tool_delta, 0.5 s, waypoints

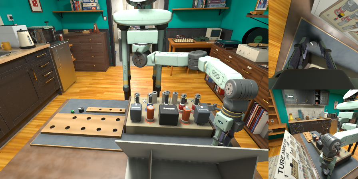R 343 475 408, 0 100 0, -91 0 -40, 39. Base. Camera 514, -1 48 88, 100 2 0

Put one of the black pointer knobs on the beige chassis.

R500500504500500500461 B500500500
